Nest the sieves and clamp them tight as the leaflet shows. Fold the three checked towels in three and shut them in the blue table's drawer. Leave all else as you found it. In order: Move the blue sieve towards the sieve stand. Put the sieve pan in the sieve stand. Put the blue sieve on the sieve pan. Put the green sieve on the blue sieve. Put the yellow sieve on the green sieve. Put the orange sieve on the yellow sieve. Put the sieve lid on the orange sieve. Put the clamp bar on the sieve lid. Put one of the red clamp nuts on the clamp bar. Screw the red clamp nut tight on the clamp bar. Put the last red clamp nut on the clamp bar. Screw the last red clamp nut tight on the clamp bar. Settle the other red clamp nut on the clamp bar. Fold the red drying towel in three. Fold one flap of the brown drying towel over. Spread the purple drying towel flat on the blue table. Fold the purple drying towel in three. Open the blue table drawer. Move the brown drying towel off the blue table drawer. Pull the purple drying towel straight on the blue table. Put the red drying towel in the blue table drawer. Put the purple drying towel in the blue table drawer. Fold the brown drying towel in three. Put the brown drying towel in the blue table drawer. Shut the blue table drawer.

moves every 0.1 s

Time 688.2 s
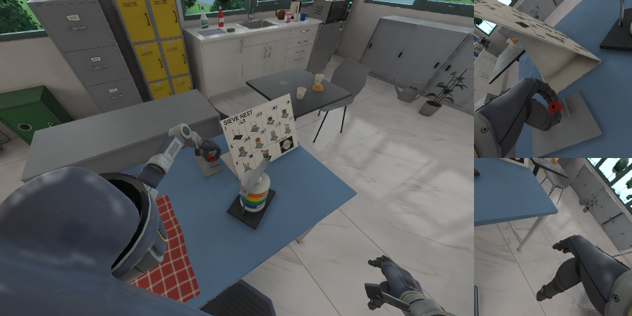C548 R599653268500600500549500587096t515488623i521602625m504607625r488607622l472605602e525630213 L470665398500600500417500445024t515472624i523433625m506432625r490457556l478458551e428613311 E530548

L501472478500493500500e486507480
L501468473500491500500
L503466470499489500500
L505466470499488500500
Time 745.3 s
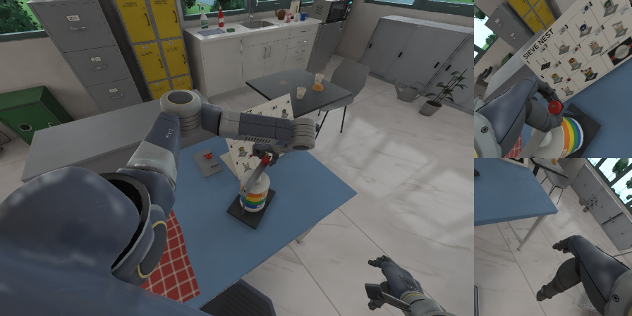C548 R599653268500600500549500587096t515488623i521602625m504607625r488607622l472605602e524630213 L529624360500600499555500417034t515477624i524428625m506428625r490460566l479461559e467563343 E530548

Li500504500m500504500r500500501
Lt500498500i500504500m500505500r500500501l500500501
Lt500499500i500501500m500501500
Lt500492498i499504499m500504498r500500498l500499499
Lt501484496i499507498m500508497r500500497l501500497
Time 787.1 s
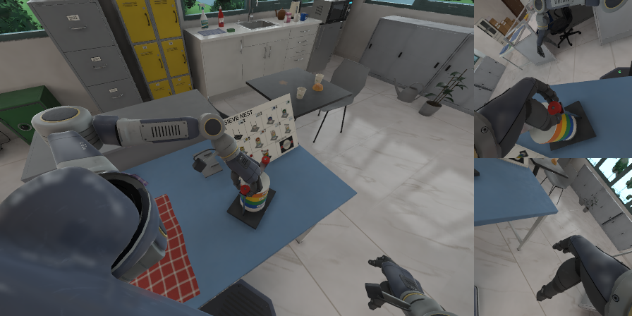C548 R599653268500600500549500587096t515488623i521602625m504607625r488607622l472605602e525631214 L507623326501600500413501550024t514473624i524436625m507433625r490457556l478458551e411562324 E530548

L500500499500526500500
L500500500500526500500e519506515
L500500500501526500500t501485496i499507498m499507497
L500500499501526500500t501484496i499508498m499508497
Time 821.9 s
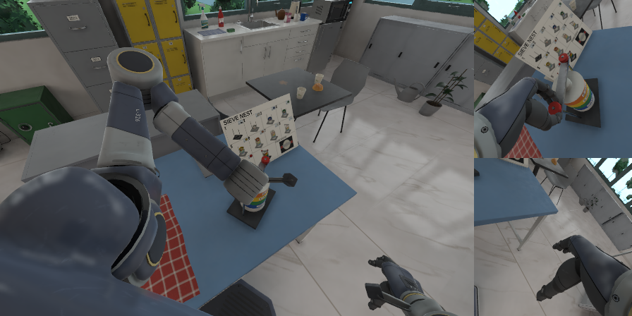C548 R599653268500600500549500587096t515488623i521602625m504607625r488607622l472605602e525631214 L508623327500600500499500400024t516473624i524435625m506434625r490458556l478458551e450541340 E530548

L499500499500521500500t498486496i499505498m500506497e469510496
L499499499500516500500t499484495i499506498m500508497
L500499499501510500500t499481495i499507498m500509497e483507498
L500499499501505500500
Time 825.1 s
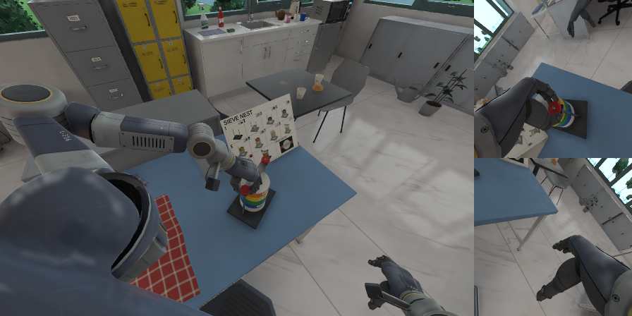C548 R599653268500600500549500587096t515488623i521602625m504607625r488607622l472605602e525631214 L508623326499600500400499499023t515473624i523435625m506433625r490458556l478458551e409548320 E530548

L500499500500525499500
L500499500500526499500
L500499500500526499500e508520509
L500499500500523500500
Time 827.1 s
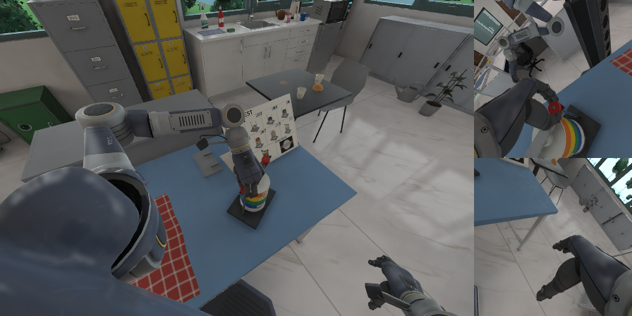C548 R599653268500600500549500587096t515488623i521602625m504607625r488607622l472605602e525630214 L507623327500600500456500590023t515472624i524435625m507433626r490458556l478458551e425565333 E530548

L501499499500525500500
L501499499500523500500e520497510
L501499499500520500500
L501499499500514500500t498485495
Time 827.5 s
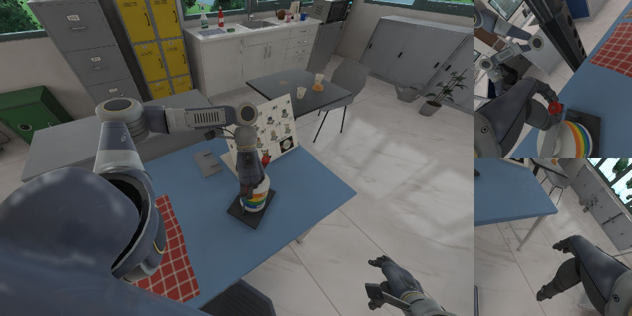C548 R599653268500600500549500587096t515488623i521602625m504607625r488607622l472605602e525631214 L507623327500600500486500599023t515472624i524435625m507433626r490458556l478458551e433564337 E530548

L501499499500509500500
hold
Lt498484495
Lt498483495m499510496
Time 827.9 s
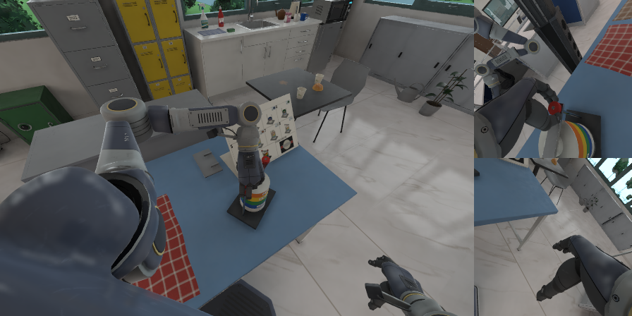C548 R599653268500600500549500587096t515488623i521602625m504607625r488607622l472605602e525631214 L507623327500600499491501600023t514472624i524435625m507433626r490458556l478458551e435565338 E530548

hold
Lt499487496i499506498m499508497
Lt500496499i500502499m500503499
Lt500501500i500499500m501499500
Lt500502500i500498500m501498500
Lt500503500i500497500m500497500
Lt499504500i500496500m500496500
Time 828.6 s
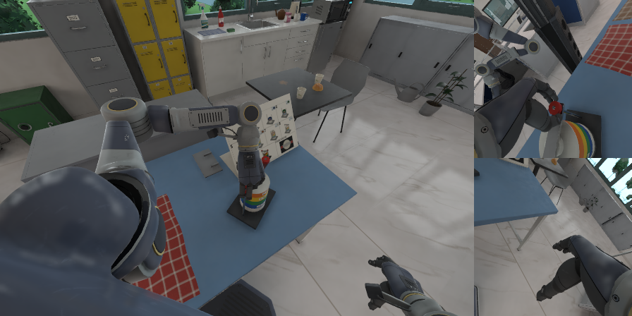C548 R599653268500600500549500587096t515488623i521602625m504607625r488607622l472605602e525631213 L507623327500600499491501600030t515476624i524432625m507430626r490458556l478458551e435565338 E530548

Lt500507500i500493500m500494500r500500503l500501504
Lt500505500r500501504l500501503
Li500496500r500502507l501502506
Lr500501504l500501503
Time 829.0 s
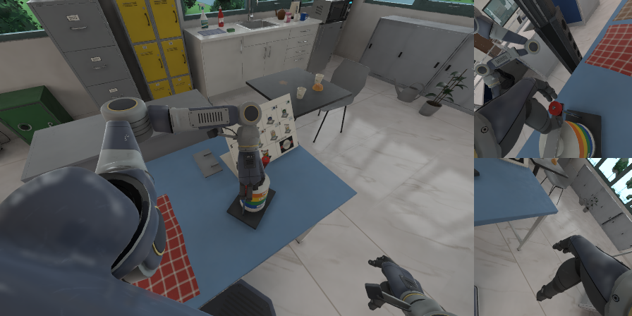C548 R599653268500600500549500587096t515488623i521602625m504607625r488607622l472605602e525631214 L507623327500600500491501600041t514481624i524426625m507424626r490459562l478460556e435565338 E530548

Lm499500500r500500503l500500503
Lr500500502l500500502
hold
Lr500500502
Lr500500502l501500501
hold
L500500498501496500500
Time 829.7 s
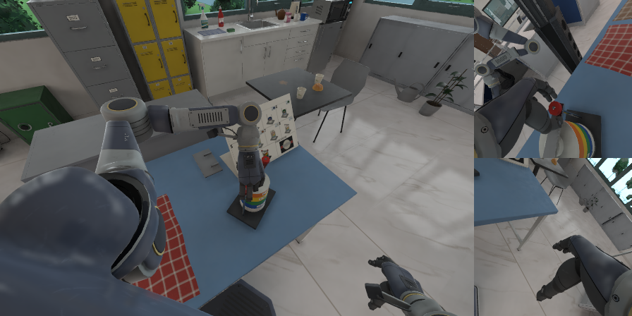C548 R599653268500600500549500587096t515488623i521602625m504607625r488607622l472605602e525631214 L507623327500600500491500600042t515481624i524425625m506424626r490459566l479461559e435565338 E530548

L500500498501489500500
L500499498500479500500e481499492
L500499498500470500500
L500499498500462500500e466500482
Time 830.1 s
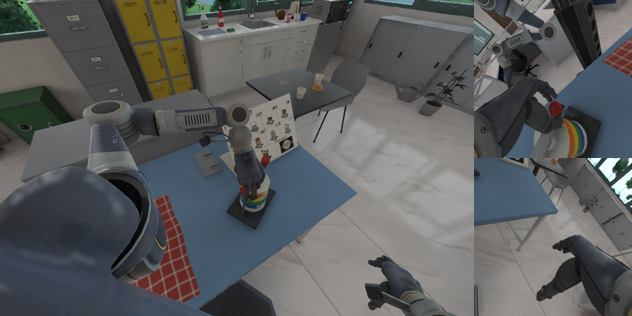C548 R599653268500600500549500587096t515488623i521602625m504607625r488607622l472605602e525631213 L507623327500600500456500590042t515481624i524425625m506424626r490459566l479461559e427565335 E530548

L500499498500457499500e464496478
L500499498500455499500
L501499498500455500500e469488476
L501499499500455500500
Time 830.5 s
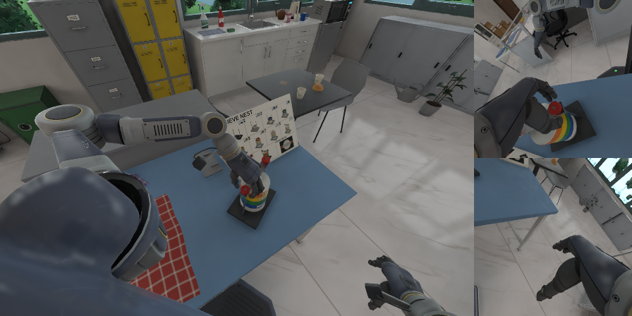C548 R599653268500600500549500587096t515488623i521602625m504607625r488607622l472605602e525631214 L507623326500600500409500542042t515481624i524425625m506424626r490459566l479461559e413561325 E530548

L501500499500456500500e483469482
L502499499500462499500e495458489
L502499498500469499500e501462494
L502499498500472500500e502481498
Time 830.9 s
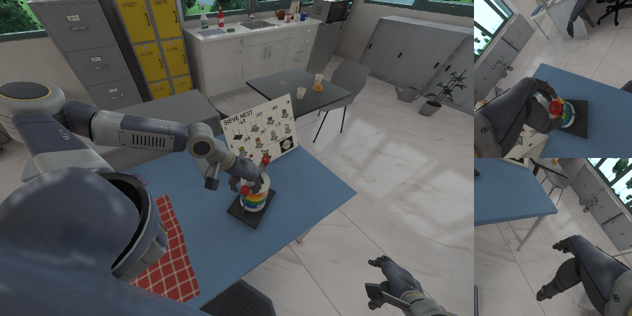C548 R599653268500600500549500587096t515488623i521602625m504607625r488607622l472605602e525631214 L508623327500600500400500495042t515481624i524425625m506424626r490459566l479461559e409546320 E530548

L501500498499472500500e496508499
L501499499500470499500e495532501
L501499500500469500500
L501499501500465500500
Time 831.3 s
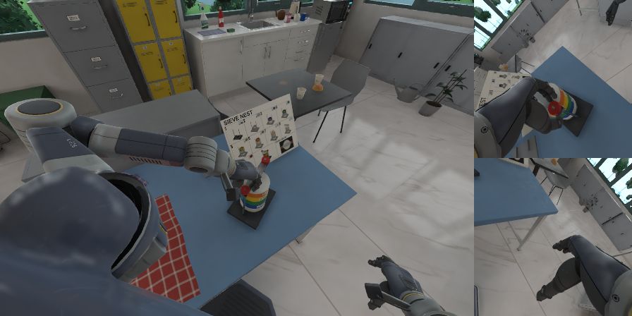C548 R600653268500600500549500587096t515488623i521602625m504607625r488607622l472605602e525631214 L508624326500600499415499448042t515481624i524425625m506424626r490459566l479461559e408555320 E530548

L502499501501459500500
L502499501501454500500
L502499501500453500500e556529536
L501499500500454501500
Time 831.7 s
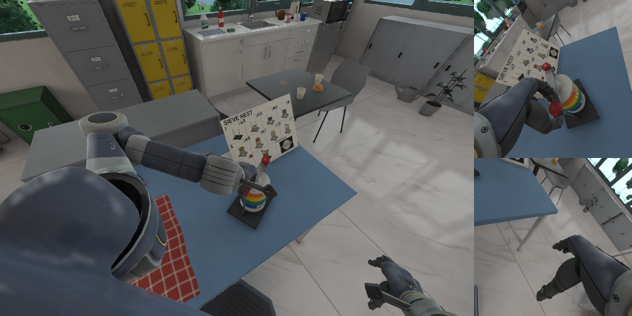C548 R599653268500600500549500587096t515488623i521602625m504607625r488607622l472605602e525630214 L509623327501600499466500406042t515481624i524425625m506424626r490459566l479461559e423570332 E530548

L500500499500454501500e568504530
L500501499500454501500e566483525
L499500500500455502500e559475517
L499499499500458502500e549473510
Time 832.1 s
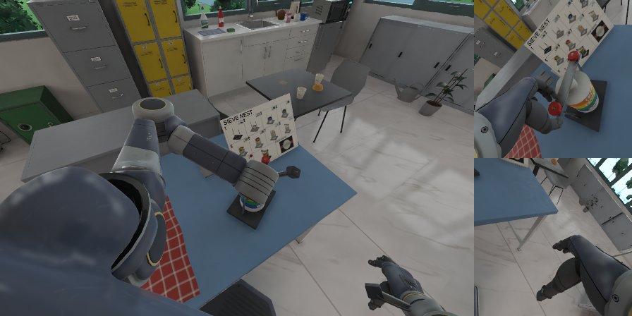C548 R599653268500600500549500587096t515488623i521602625m504607625r488607622l472605602e525630214 L508623327501600500532499405042t515481624i524425625m506424626r490459566l479461559e449567342 E530548

L500498499500462501500e538475505
L500499500500471501500e524477502
L499500500500482501500e515481500
L499499499500491500500
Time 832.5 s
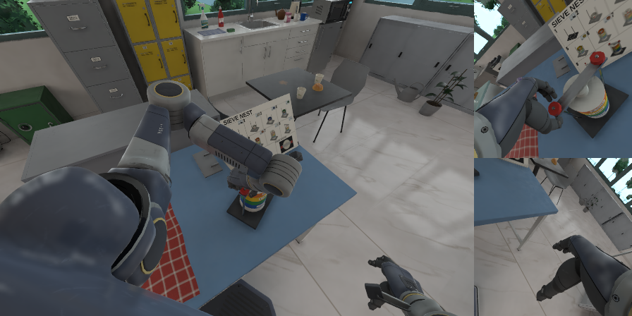C548 R599653268500600500549500587096t515488623i521602625m504607625r488607622l472605602e524631214 L508623328500600500564500423042t515481624i524425625m506424626r490459566l479461559e461557343 E530548

hold
hold
Lt500499501m500502500
Lt500491501i500509501m500511500
Lt501497500i500501500m500502499
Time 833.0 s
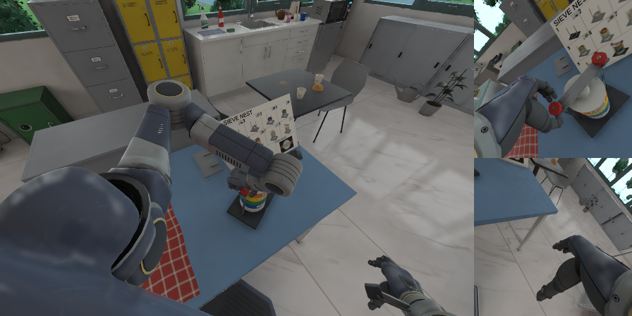C548 R599653268500600500549500587096t515488623i521602625m504607625r488607622l472605602e524630214 L508623327500600500565500424040t515481625i524426625m506426626r490459566l479461559e461557343 E530548

Lt500498499i500501500m500502499
Lt500495500i500506500m500505500
Lt500493499i499505500m500505500r500500499
Lt501486497i499507498m500506498r500500497l500500498
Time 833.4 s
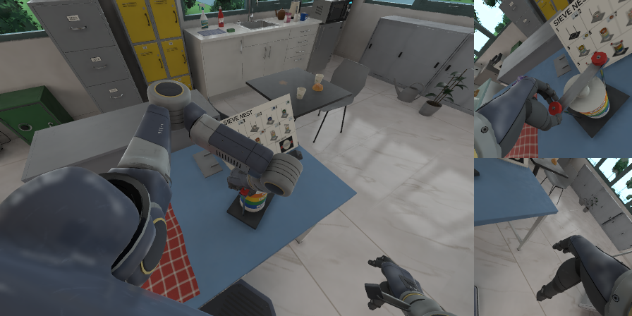C548 R599653268500600500549500587096t515488623i521602625m504607625r488607622l472605602e524630214 L508623327500600500565500424026t515474625i524433626m506433626r490459566l479461559e461557343 E530548

Lt502481494i499507497m500508496
Lr500500497l501500497
Lt501485496i499505499m500509497r500500497
Lt500488497i499504500m500508498l501500498
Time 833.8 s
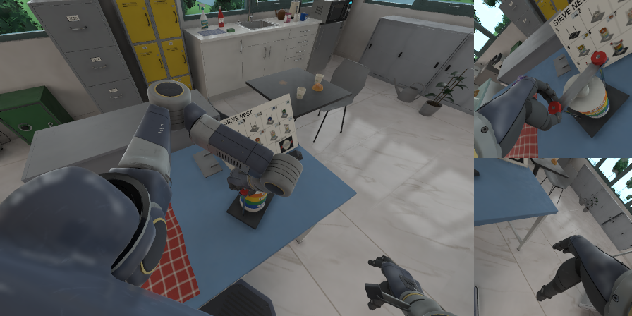C548 R599653268500600500549500587096t515488623i521602625m504607625r488607622l472605602e524630214 L508623327500600500565500424024t515472624i523435624m507433625r491459562l479461556e461557343 E530548

Lr499500497l500500498
Ll500500498
Li500504499r500499497l500500498
L499500499500502500500e499493500
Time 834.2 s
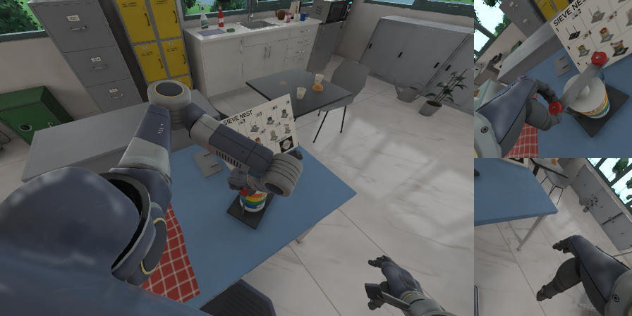C548 R599653268500600500549500587096t515488623i521602625m504607625r488607622l472605602e524630214 L508623327500600500565500424024t515473624i523435625m507433625r490459559l479460554e461557343 E530548

L499500499500504500500r500499498l500499498e500488499
L500499499500509500500t500486497r499499498e500479498
L500500499500515500500t500484496i499505499m499508497e500470496
L500500499500520500500t500482495i499506498m499509497r500499499l500499499e496472495
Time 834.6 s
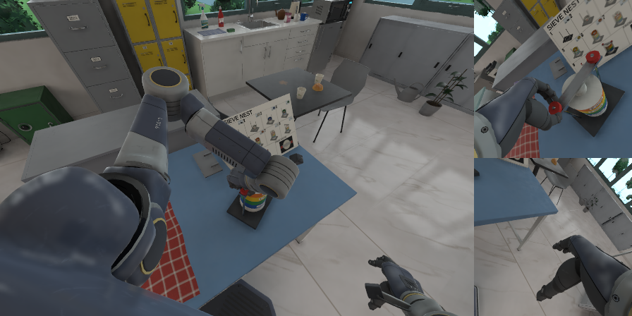C548 R599653268500600500549500587096t515488623i521602625m504607625r488607622l472605602e525631214 L508623327500600500554500416024t516473624i523435625m506433625r490458557l478459552e462548342 E530548

L500499499500523500500t500481494i499507498r500499499
L500499499500525500500t498482495
L500500499500526500500
L499500499500525500500
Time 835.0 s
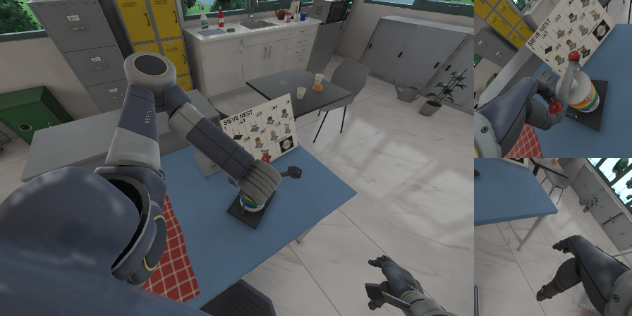C548 R599653268500600500549500587096t515488623i521602625m504607625r488607622l472605602e525631214 L508623327500600500520500402023t517472624i523435625m505434625r490457556l478459551e455542341 E530548

L499499499500525500500
L500499499500523500500t496483495e470503496
L500500499500520499500e469511496
L500500499500515499500t495484495i500506498m501508497e475509496
